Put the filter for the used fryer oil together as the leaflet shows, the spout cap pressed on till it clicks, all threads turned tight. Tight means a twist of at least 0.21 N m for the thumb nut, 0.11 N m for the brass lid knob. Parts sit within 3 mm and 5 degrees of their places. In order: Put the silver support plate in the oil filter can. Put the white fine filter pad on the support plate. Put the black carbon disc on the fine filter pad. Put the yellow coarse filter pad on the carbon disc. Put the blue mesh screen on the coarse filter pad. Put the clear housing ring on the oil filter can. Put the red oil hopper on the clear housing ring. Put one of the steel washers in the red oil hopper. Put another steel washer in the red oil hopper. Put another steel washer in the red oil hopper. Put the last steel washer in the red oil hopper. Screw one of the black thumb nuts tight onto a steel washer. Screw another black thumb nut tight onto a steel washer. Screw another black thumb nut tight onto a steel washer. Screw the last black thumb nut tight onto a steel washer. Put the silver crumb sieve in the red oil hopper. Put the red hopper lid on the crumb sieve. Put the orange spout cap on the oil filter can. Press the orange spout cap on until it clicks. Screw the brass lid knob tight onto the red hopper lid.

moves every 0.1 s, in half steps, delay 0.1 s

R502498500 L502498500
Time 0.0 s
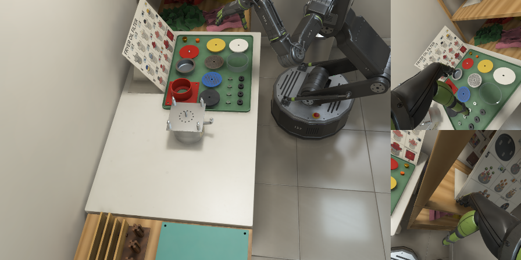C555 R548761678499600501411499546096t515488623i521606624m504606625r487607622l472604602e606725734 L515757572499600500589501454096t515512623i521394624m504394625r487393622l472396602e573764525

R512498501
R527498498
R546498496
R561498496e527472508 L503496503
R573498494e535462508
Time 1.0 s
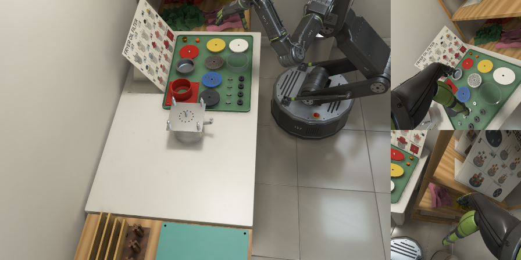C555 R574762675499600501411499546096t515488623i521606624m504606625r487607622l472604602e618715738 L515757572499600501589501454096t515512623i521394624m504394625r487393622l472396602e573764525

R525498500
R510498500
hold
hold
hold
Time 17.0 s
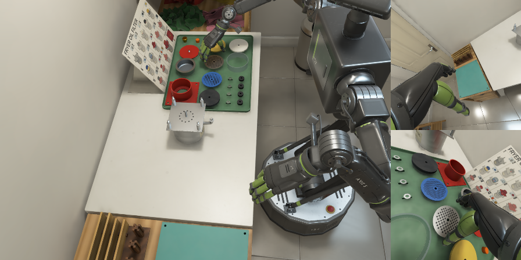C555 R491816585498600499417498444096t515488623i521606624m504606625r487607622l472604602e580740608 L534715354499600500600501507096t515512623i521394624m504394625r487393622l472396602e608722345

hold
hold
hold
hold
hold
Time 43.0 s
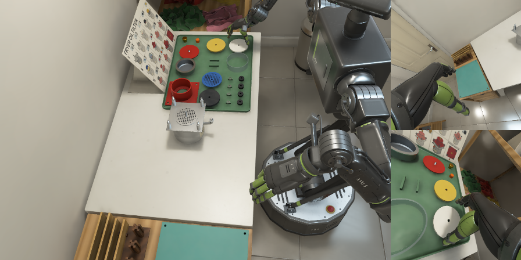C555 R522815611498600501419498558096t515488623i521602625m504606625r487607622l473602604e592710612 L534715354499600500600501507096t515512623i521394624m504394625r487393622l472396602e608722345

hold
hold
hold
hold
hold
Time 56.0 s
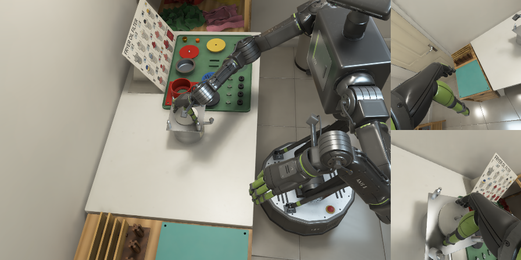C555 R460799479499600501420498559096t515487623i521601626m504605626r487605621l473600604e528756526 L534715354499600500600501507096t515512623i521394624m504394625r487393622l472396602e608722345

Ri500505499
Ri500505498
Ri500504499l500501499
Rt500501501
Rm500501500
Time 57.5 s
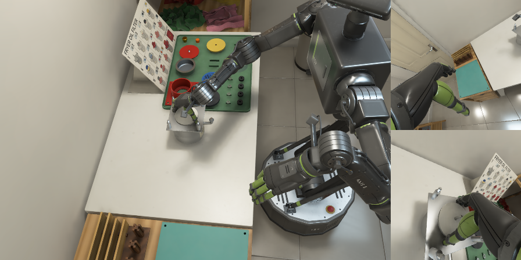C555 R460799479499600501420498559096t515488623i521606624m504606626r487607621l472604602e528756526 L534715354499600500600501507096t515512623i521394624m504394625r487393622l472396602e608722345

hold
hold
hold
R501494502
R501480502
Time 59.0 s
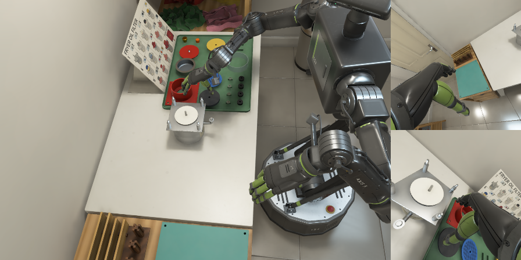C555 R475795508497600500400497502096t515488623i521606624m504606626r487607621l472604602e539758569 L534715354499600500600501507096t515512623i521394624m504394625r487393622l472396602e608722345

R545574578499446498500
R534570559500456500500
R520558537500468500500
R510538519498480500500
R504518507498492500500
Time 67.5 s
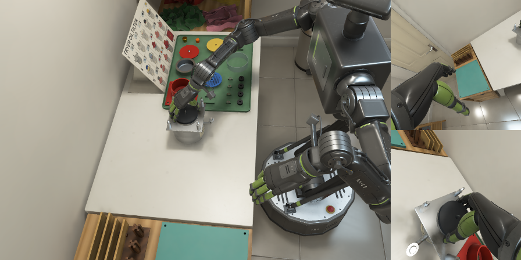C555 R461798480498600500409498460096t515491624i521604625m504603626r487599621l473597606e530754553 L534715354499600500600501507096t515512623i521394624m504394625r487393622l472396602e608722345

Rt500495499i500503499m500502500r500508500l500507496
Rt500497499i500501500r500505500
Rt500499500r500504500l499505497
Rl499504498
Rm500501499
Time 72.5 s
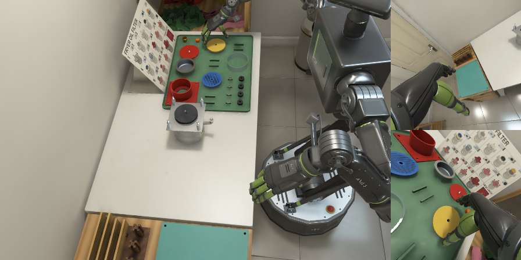C555 R493816615498600499403498475096t515487623i521606624m504606625r487607621l472605602e581732610 L534715354499600500600501507096t515512623i521394624m504394625r487393622l472396602e608722345

hold
hold
hold
R502512500
R504526501
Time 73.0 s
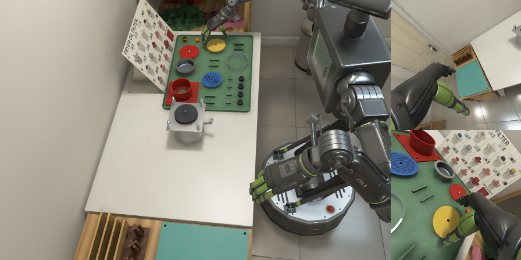C555 R493816615498600499403498475096t515487623i521606624m504606625r487607621l472605602e581732610 L534715354499600500600501507096t515512623i521394624m504394625r487393622l472396602e608722345

R504532501500502500500
R504530501
R502528500
R502524500
R506516499
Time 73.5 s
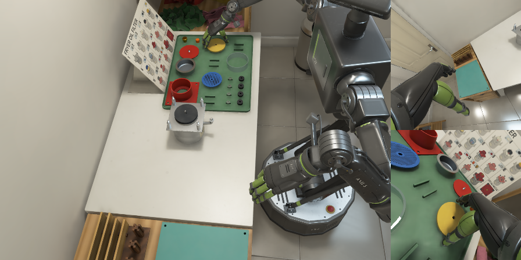C555 R493824615498600499403498476096t515487623i521606624m504606625r487607621l472605602e580737608 L534715354499600500600501507096t515512623i521394624m504394625r487393622l472396602e608722345

R510506502
hold
hold
hold
Rt500505501i500495501m500494500r500495500l500497502
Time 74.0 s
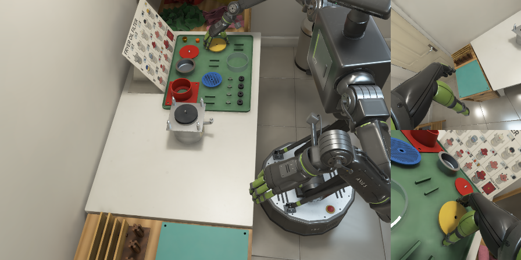C555 R495826615498600499403498476096t515487623i521606624m504606625r487607621l472605602e580738608 L534715354499600500600501507096t515512623i521394624m504394625r487393622l472396602e608722345

hold
Rt500506501i500493501m500494500r500495500l500497502
Rt500503501i500499501m500494501r500495500l500496502
Rt500502501m500494501r500495500
Rt500507502i500496501m500499501r500493500l500495503
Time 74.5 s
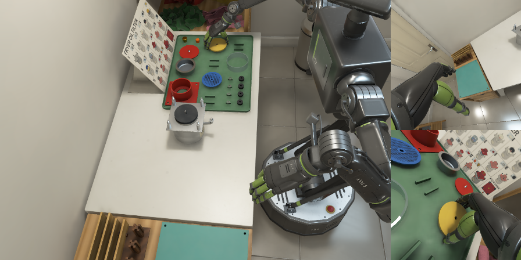C555 R495826615498600499403498476096t515490624i521603625m504600625r488600622l472600605e580738608 L534715354499600500600501507096t515512623i521394624m504394625r487393622l472396602e608722345

Rt500512502i500492501
R502500500t500517503i500492501m500498500
Ri499493501r500499500
Ri499493501m500497500r500498500
Ri499493501
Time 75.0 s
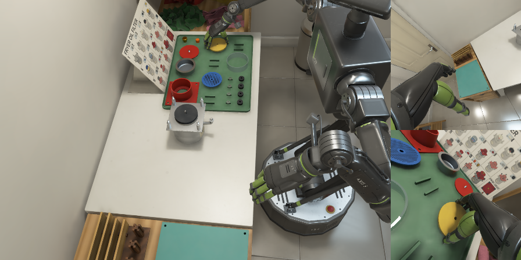C555 R495826615498600499403498476094t515491624i521601626m504599626r487595621l472594608e580738608 L534715354499600500600501507096t515512623i521394624m504394625r487393622l472396602e608722345

hold
hold
R502484500
R502462499
R497436493
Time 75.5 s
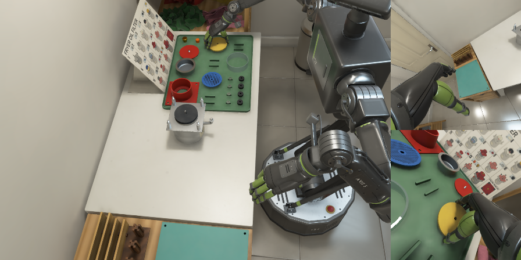C555 R495824615498600499403498476094t515491624i521600626m504599626r487594621l472594608e580737609 L534715354499600500600501507096t515512623i521394624m504394625r487393622l472396602e608722345

R496420481i500496500m500497500
R490410455
R482412426
R476426402
R473442387
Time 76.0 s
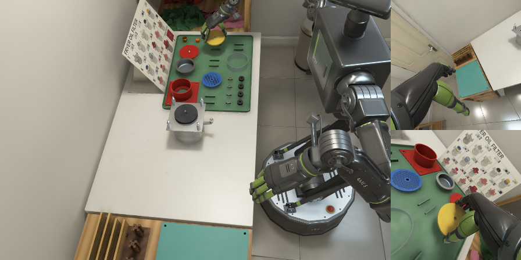C555 R492802603498600500403498476092t515492624i521599626m504599626r487594621l472594607e585725611 L534715354499600500600501507096t515512623i521394624m504394625r487393622l472396602e608722345

R471460378
R469470376
R467474375e449540482
R467474375e440542476
R469474376e433546468
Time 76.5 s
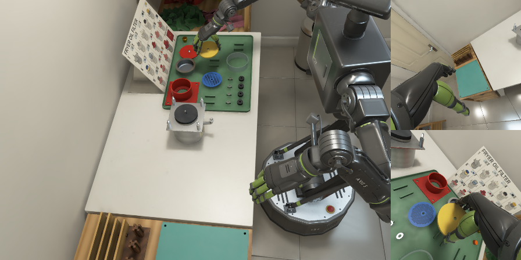C555 R483793569498600500403498476092t515492624i521599626m504599626r487594621l472594607e577731609 L534715354499600500600501507096t515512623i521394624m504394625r487393622l472396602e608722345

R471476378e431548461
R469476376e422548449
R469476376e417542440
R469476376i499497500m501496500e415532431
R471476376
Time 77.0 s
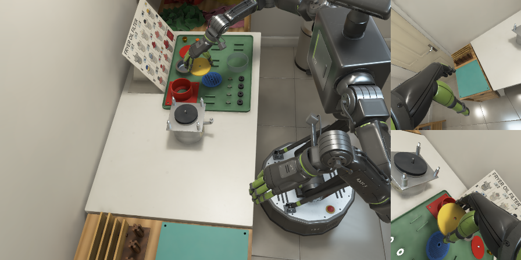C555 R474786535498600499403498476092t515492624i521599626m504599626r487594621l472594607e557743597 L534715354499600500600501507096t515512623i521394624m504394625r487393622l472396602e608722345

R471476376
R471476376
R469476376
R471478378
R473486385
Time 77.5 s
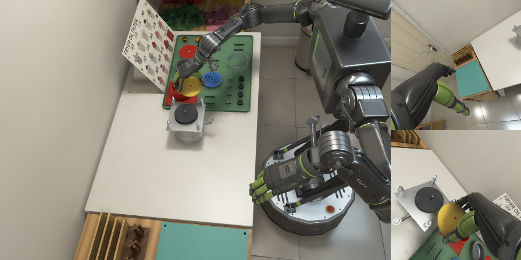C555 R466780500499600500403499476092t515492624i521599626m504599626r487594621l472594607e535748572 L534715354499600500600501507096t515512623i521394624m504394625r487393622l472396602e608722345

R476498398e460492407
R485518433
R492532465
R498528489
R500514498
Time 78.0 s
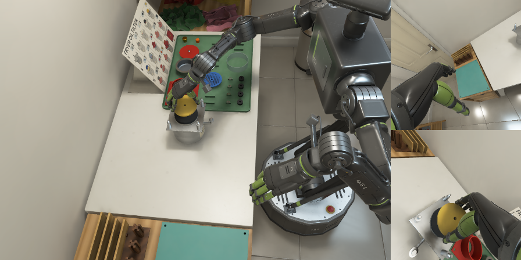C555 R461784480499600500403499476092t515492624i521599626m504599626r487594621l472594607e527749551 L534715354499600500600501507096t515512623i521394624m504394625r487393622l472396602e608722345

hold
R501500502
hold
hold
R503498503
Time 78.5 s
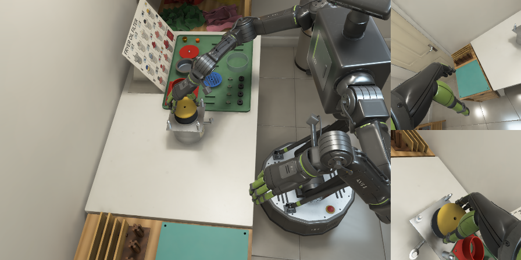C555 R461785480498600500403498476092t515492624i521599626m504599626r487594621l472594607e527750551 L534715354499600500600501507096t515512623i521394624m504394625r487393622l472396602e608722345

Rt499515502i500498500m499496500r501498501
hold
hold
hold
hold
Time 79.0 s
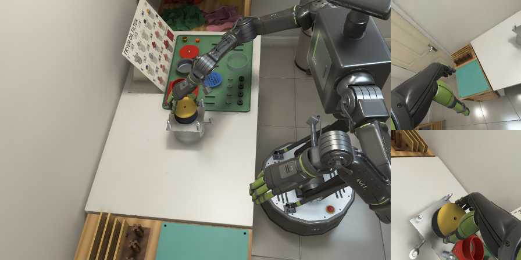C555 R461785480498600500403498476092t515492624i521599626m503599626r488594622l472594607e527750551 L534715354499600500600501507096t515512623i521394624m504394625r487393622l472396602e608722345

R503498503
R503498505
hold
R501498502
hold
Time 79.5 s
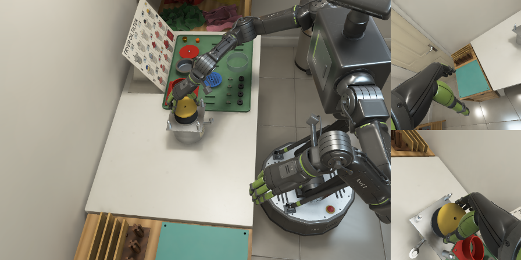C555 R461785480498600500403498476092t515492624i521599626m503599626r488594622l472594607e527750551 L534715354499600500600501507096t515512623i521394624m504394625r487393622l472396602e608722345

hold
hold
hold
hold
hold
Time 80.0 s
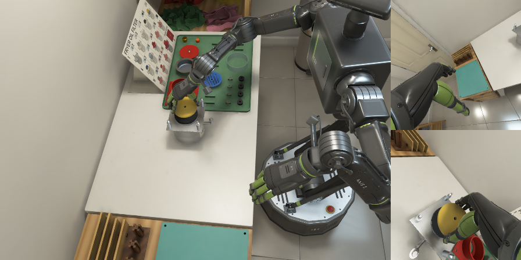C555 R461785480498600500403498476092t515492624i521599626m503599626r488594622l472594607e527750551 L534715354499600500600501507096t515512623i521394624m504394625r487393622l472396602e608722345

R500508500498502501500t500515503i500497500m501496501r500499500
R499520498495502503500
R500522498
R500518502
R501516502
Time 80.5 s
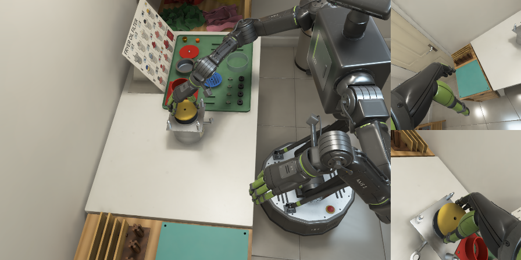C555 R460789479497600498403497477092t515492624i521599626m504600626r487595622l472594607e528752551 L534715354499600500600501507096t515512623i521394624m504394625r487393622l472396602e608722345

R504518501
R501516502
R501514502t501511502i499498500m500496500l500501500
R499512504t500502501i500502500m500501500r500501500
Rt500498500i501504499m500502500r500502500
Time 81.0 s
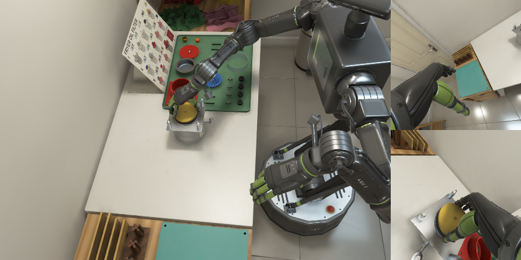C555 R461793479496600497403495477089t515493624i521597627m504598626r488594622l472594607e529754551 L535715354499600500600501507096t515512623i521394624m504394625r487393622l472396602e608722345

Rt499496499i501504499m500505500r500504500l500502499
Rt500497499m500504500r500505500l500503499
Rr500503500
hold
hold
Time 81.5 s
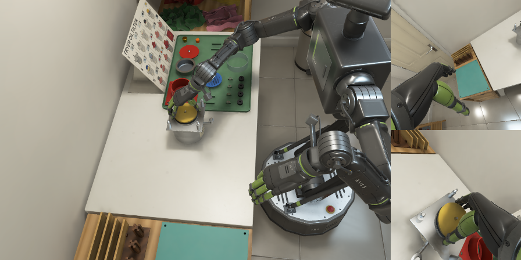C555 R460794479497600498403497477096t515488623i522602626m504604626r487599622l472597606e529755551 L534715354499600500600501507096t515512623i521394624m504394625r487393622l472396602e608722345

Rt500499500i500501500m500501500r500505500l500504498
Ri499502499m500502500r500507500l500508496
Ri499503499m500502499r500507500
Ri500504499
hold
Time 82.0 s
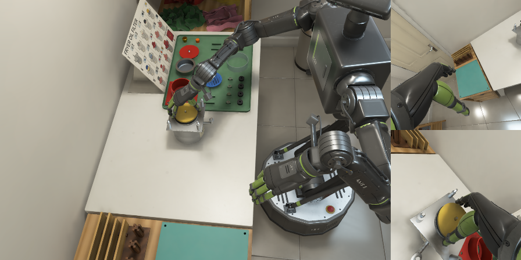C555 R460794479497600498403497477096t515487623i521602626m504605626r487606622l472603603e529754551 L534715354499600500600501507096t515512623i521394624m504394625r487393622l472396602e608722345

R502494500
R502480500i500502499
R503462505500498500500
R507446516500494500500
R513442534500490500500
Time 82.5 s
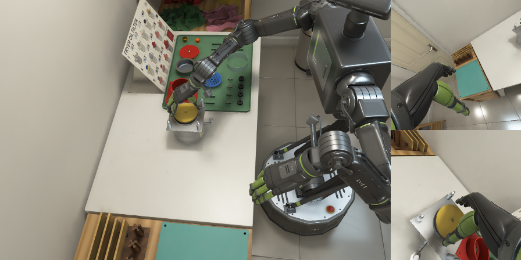C555 R460789480497600498403497476096t515487623i521602625m504606625r487607622l472604602e529753551 L534715354499600500600501507096t515512623i521394624m504394625r487393622l472396602e608722345

R525466569500484500500e517482576
R538494603500478500500
R546516621500474498500
R548526620500472498500
R546530620500472500500
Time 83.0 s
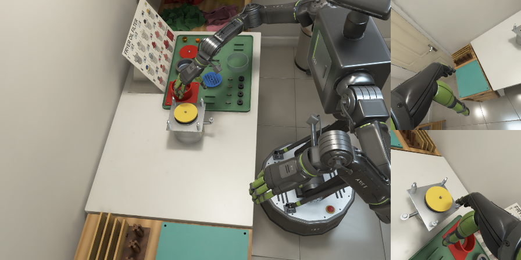C555 R469785503498600498409497458096t515487623i521601626m504606625r487607622l472604602e536750573 L534715354499600500600501507096t515512623i521394624m504394625r487393622l472396602e608722345

R545528617500472500500
R546528620500472498500
R544530619500472498500
R544540619500472500500
R542550610500474500500
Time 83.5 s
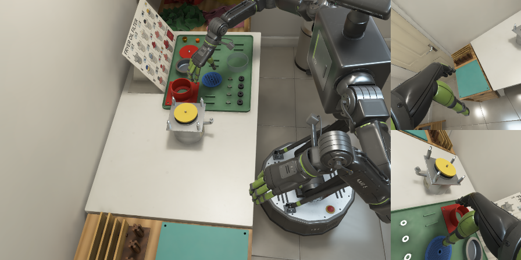C555 R481794535498600498424497435096t515487623i521601626m504606625r487607622l472604602e558744597 L534715354499600500600501507096t515512623i521394624m504394625r487393622l472396602e608722345

R535564590502474500500
R525574571502476500500
R517572543500480500500
R510558521500486500500
R504536507502492500500e493508494
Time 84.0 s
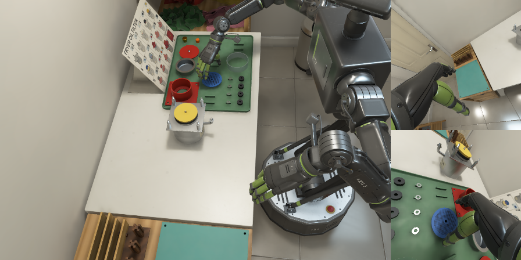C555 R488813555499600498439497421096t515487623i521601626m504606625r487607622l472604602e569743603 L534715354499600500600501507096t515512623i521394624m504394625r487393622l472396602e608722345

R501516502502496500500e493502496
hold
R502500499
hold
hold
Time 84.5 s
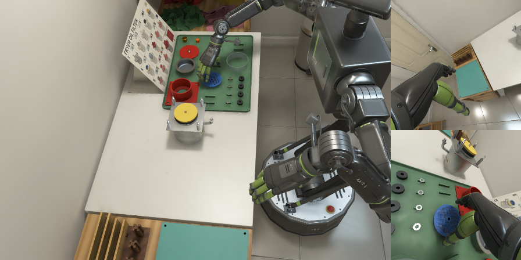C555 R488816555499600498441498419096t515487623i521601626m504606625r487607622l472604602e568745602 L534715354499600500600501507096t515512623i521394624m504394625r487393622l472396602e608722345

hold
hold
hold
hold
hold
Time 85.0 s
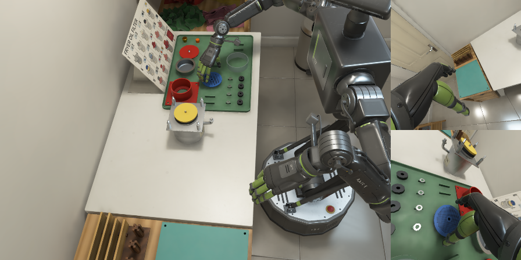C555 R488816555499600498441498419096t515487623i521601626m504606625r487607622l472604602e568745602 L534715354499600500600501507096t515512623i521394624m504394625r487393622l472396602e608722345

hold
hold
hold
hold
R502512500
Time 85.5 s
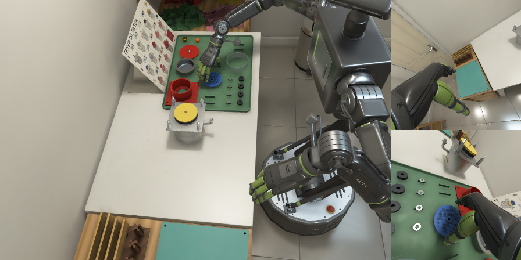C555 R488816555499600498441498419096t515487623i521601626m504606625r487607622l472604602e568745602 L534715354499600500600501507096t515512623i521394624m504394625r487393622l472396602e608722345

R500528500
R500532498
R500530498500498500500
R500528500
R501526502500500500500
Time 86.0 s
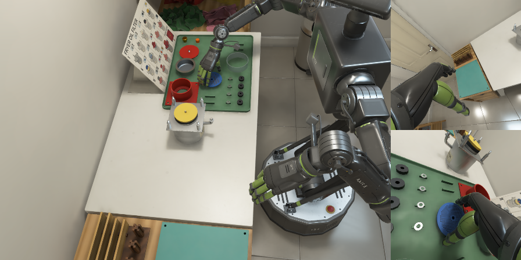C555 R488824555499600498442498419096t515487623i521601626m504606625r487607622l472604602e567749600 L534715354499600500600501507096t515512623i521394624m504394625r487393622l472396602e608722345

R505516505
R506506508
Ri500505498
hold
R503498503t500510501i500503499m500495500r500495499l500496502
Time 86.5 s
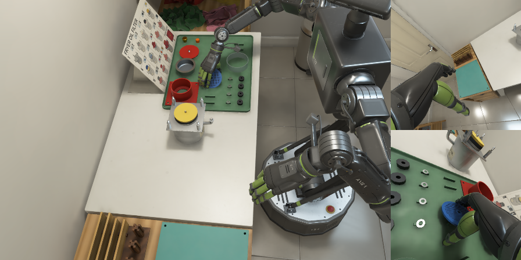C555 R488827555499600498441498419096t515487623i521603625m504606625r487607622l472604602e567751599 L534715354499600500600501507096t515512623i521394624m504394625r487393622l472396602e608722345

Ri500502499
Rt500509501i500501500m500499500l500496502
Rt500507500m500502500r500495500l500495503
Rt500507500r500494500l499495502
Rt500506500r500494500
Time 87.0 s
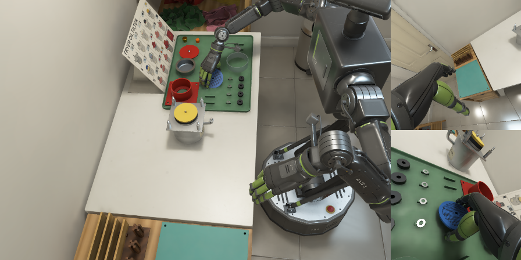C555 R488827556499600498441498419089t515500624i521604625m504605625r487600621l473595607e567750599 L534715354499600500600501507096t515512623i521394624m504394625r487393622l472396602e608722345

Rt500507500r500494500l500496502
Rt500508500r500494500l500491501
Rt500504500i500499500m500499500r500502500l500496501
Rt500506500i500496501m500497500l500509497
Rt500509500i500494502m500496501
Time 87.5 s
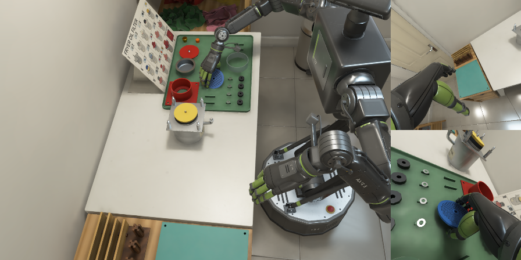C555 R488827556499600498441498419080t515509624i521603625m504605625r487595621l472587609e567750599 L534715354499600500600501507096t515512623i521394624m504394625r487393622l472396602e608722345

Rt501511500i500493502m500496501
Rt501510500i500492502m500495501r500497501l500501500
Rm500496500l500499500
Rt500502500i500495500m500497500r500498500l500498501
Rt500504499i500494500m500497499l500498501
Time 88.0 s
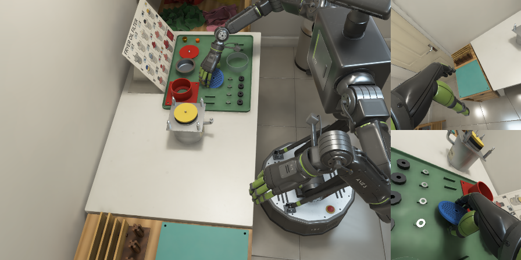C555 R488827556499600498441498419067t516518624i521599626m504600626r487595622l472596606e567750599 L534715354499600500600501507096t515512623i521394624m504394625r487393622l472396602e608722345

Rt500505499i499493500m500497500
Ri499495501r500499500
Rt500501500i500499500m500499500l500501500
Rt500498500i500502500m500502500r500501500l500502499
Rt500496500i500504500m500504500r500504500l500504498
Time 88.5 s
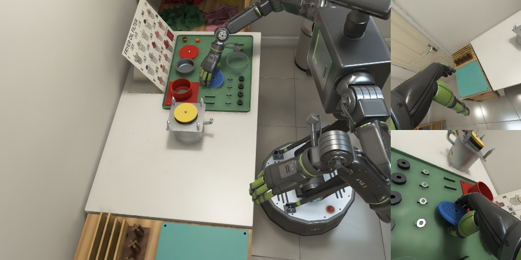C555 R488827556499600498441498419066t515518624i521599625m504599625r487594621l472595607e567750599 L534715354499600500600501507096t515512623i521394624m504394625r487393622l472396602e608722345

Rt500494501i500504500m500506501r500506500l500505498
Rt500470499i500504499m500505500r500511500l499508496
R500498500t500473499
Rt501475496i500502499l500505497
Rt500493498
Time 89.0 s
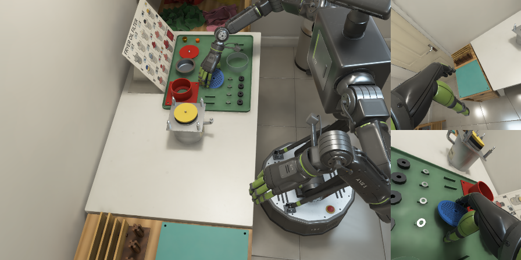C555 R488827556499600498441498419096t515491624i521603625m503606626r487606622l472602603e567750599 L534715354499600500600501507096t515512623i521394624m504394625r487393622l472396602e608722345

Rt500499500i500504499l500502499
hold
hold
R502496500
R502486500
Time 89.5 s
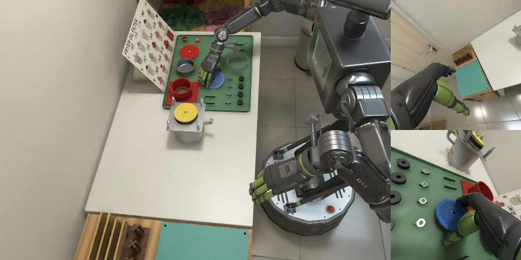C555 R488827556499600498441498419096t515487623i521606624m503606625r487607622l472605602e567751599 L534715354499600500600501507096t515512623i521394624m504394625r487393622l472396602e608722345

R502476500
R502474500i500499500
R502476500
R502484500
hold
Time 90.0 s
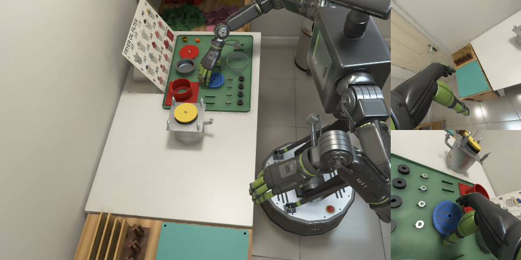C555 R489822556499600498441498419096t515488623i521605624m503606625r487607622l472605602e568748601 L534715354499600500600501507096t515512623i521394624m504394625r487393622l472396602e608722345

hold
hold
hold
R500500500
hold
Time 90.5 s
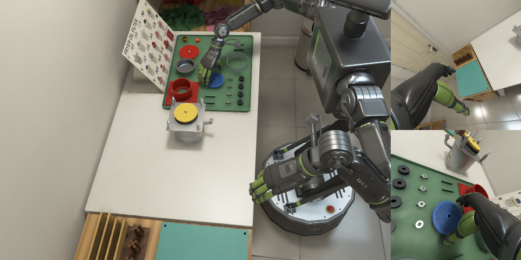C555 R489822556499600498441498419096t515488623i521605624m503606625r487607622l472605602e568748601 L534715354499600500600501507096t515512623i521394624m504394625r487393622l472396602e608722345

hold
hold
hold
R502498500
R502496500
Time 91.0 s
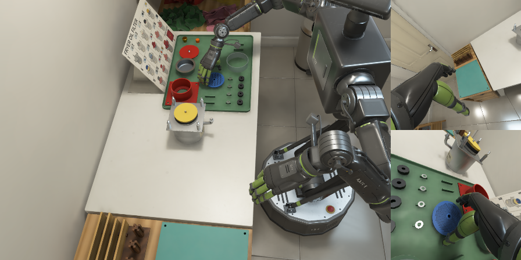C555 R488822556499600498441498419096t515488623i521605624m503606625r487607622l472605602e568748601 L534715354499600500600501507096t515512623i521394624m504394625r487393622l472396602e608722345

R500480498
R499466496
R497470495
R499484498
hold
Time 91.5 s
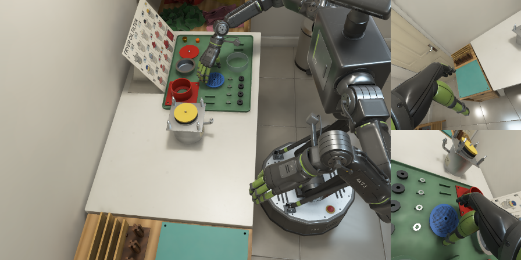C555 R488817555499600499441498419096t515488623i521605624m503606625r487607622l472605602e568746602 L534715354499600500600501507096t515512623i521394624m504394625r487393622l472396602e608722345

R500496500
hold
hold
hold
hold
